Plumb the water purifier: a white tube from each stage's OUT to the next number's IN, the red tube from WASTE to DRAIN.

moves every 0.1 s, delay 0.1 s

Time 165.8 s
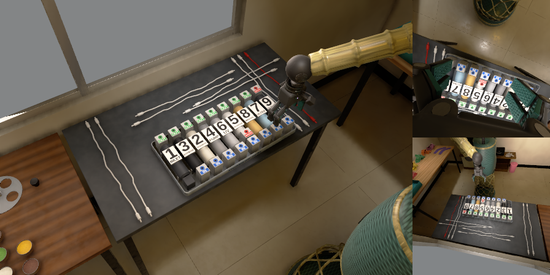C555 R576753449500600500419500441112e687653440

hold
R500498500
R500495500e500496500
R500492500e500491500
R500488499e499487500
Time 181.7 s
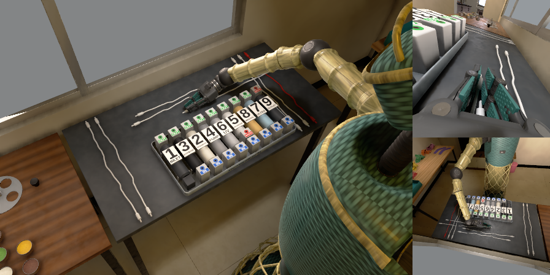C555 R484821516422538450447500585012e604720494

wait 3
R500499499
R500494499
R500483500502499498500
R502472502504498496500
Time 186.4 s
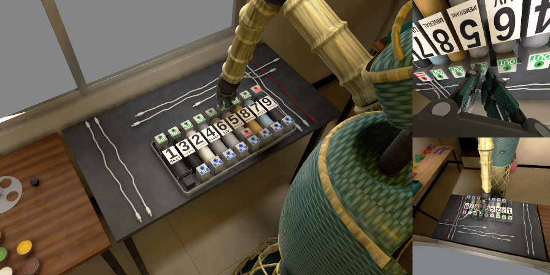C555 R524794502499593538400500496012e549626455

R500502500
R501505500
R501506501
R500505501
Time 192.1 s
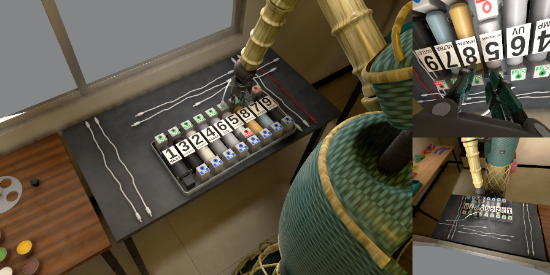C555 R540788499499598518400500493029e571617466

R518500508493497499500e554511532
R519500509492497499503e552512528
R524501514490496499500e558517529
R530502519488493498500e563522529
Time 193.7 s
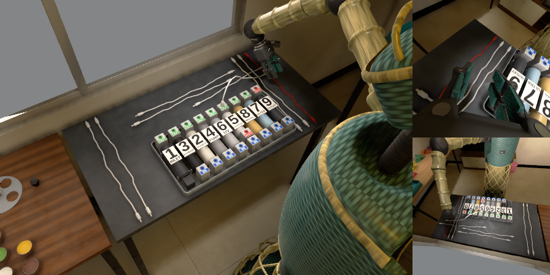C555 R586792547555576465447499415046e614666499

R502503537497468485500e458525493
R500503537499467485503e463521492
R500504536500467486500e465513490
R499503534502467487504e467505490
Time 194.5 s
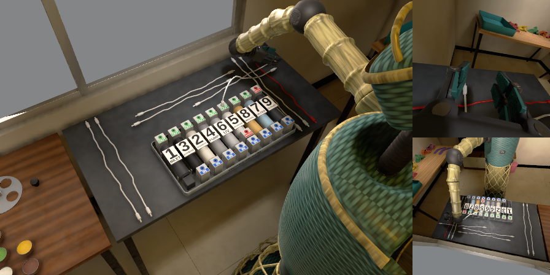C555 R590795577584546530534499406057e586679494

R496514515504482495500e488508495
R496515508502489497500
R496512504501494499500
R497509500
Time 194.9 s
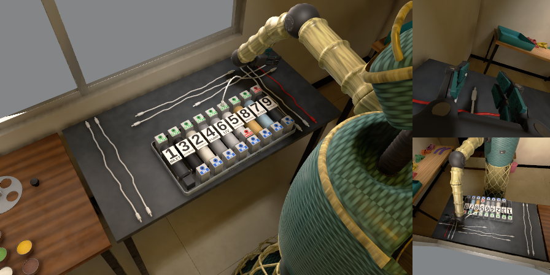C555 R590801583578538549554499416060e582683492

hold
R499501499
hold
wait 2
R501506500501500500490
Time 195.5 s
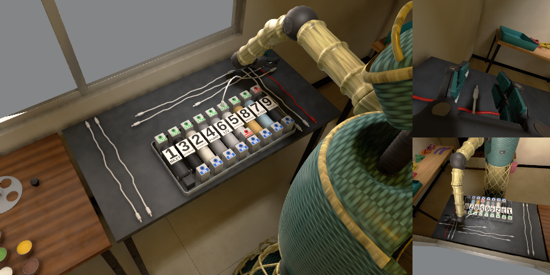C555 R589803583577538551555500416060e581685492

R503515500501499500472
R506525500500498500500
R507529501500498500483e504525500
R505527500
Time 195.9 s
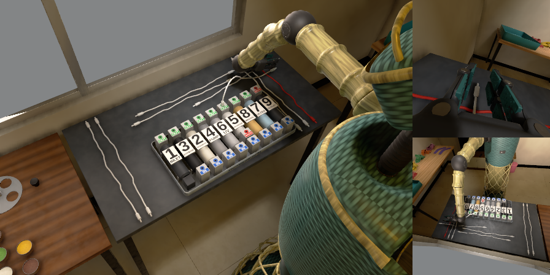C555 R590809583577538552556500417032e580690491

R503521500500499500500
R500514499
R500509499
hold
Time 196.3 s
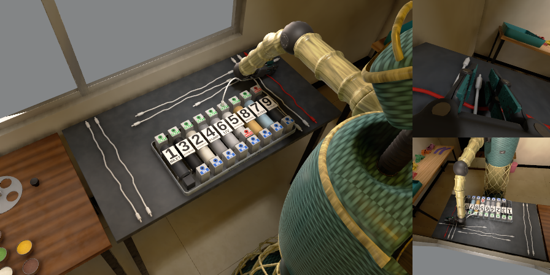C555 R592819583576538553557500418027e581700491

hold
hold
hold
hold
hold
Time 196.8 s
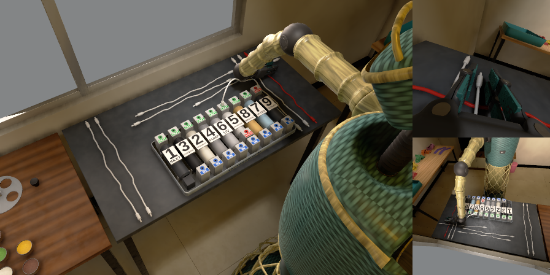C555 R592820583576538553557500418027e581701491

hold
R500499499
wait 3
R502500500500499500500
R504501502
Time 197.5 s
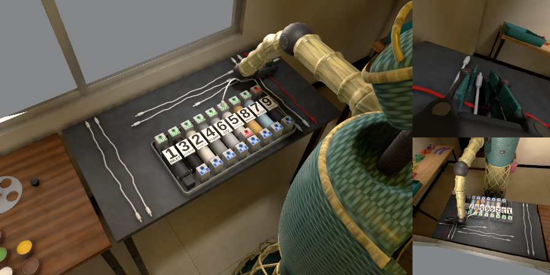C555 R592820583576538553557500418027e581700491

R505502502500499500500
R503503501
R502505500
R502506501
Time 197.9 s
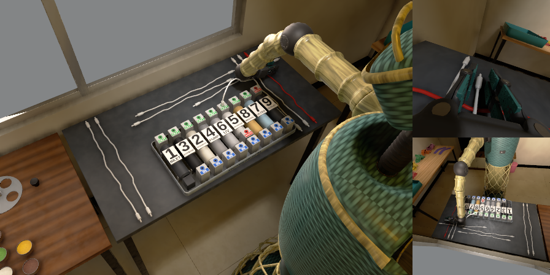C555 R593820584575538554558500419027e581700491

hold
R502506500500499501473
hold
hold
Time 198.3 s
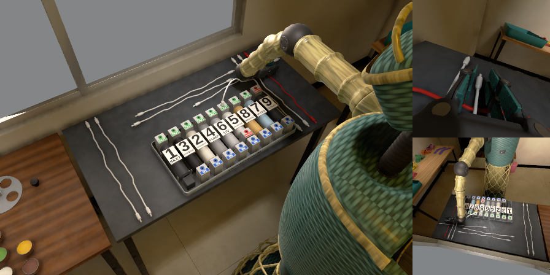C555 R593820584575538554559500419025e581701491

R500506503500500501500
hold
hold
hold
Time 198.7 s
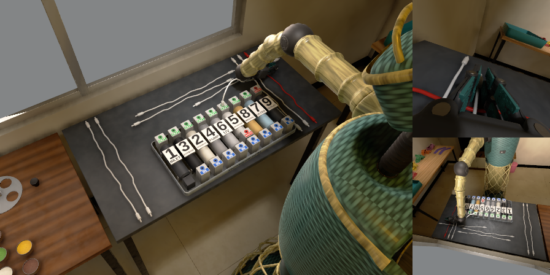C555 R594820584575538554558500419012e581701491

hold
R501502502
R501497502
R501488499499501502500
R501479494498504503500e508472505
R502474485495508507500e517462509
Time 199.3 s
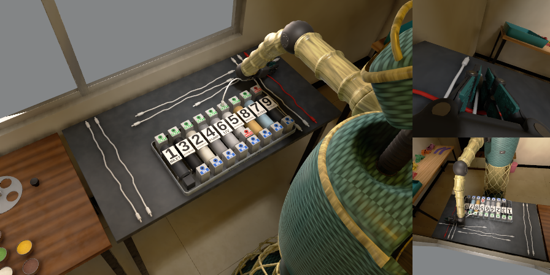C555 R594819584575539554558500419012e582697492

R504477477492512512500e526455512
R506481469490517517500e537453512
R508486461490520521500e550455513
R508487456491522524500
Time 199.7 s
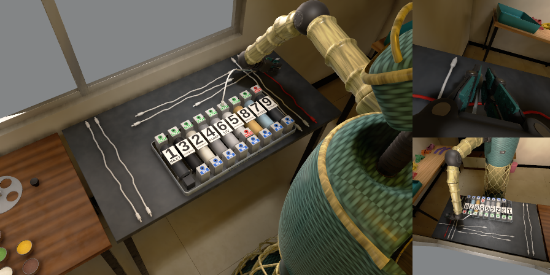C555 R596810574574556537544501410012e592679496

R508488453492524525500
R505487452494525525500
R505488450496525524500e570471502
R503488448498525524500e574472497
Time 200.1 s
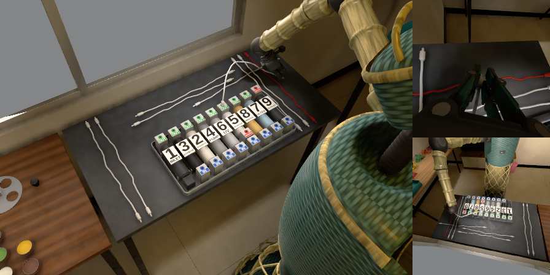C555 R598804554556583508511502401012e618661499

R501488446500526523500e573476493
R498488445503527522500e567477489
R495488444505527521500e557479487
R490488445506526518500e543477486
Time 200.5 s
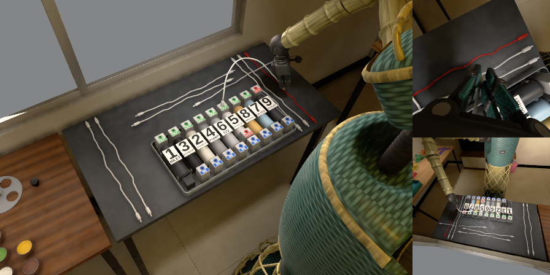C555 R598800532525597495473502404012e647649496

R488489448506525516500e518471487
R487491455506522513500
R486493463506519509500
R487494466505517507500e492485495
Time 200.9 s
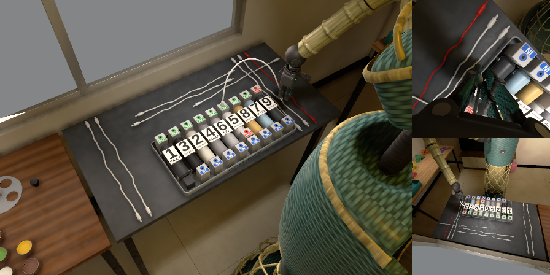C555 R593795510500600501440501420012e656637490

R487494466505516506500e521507498
R485494464505518506500e545531502
R481494464506520507500e551547504
R477493463508522506500e538552506
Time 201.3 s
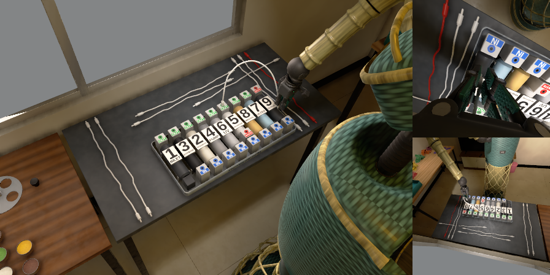C555 R587792495493599511421501438012e662639489

R471491461508524505500e505540510
R466490458508525504500e471523515
R461490454507526503500
R457490452506528502500
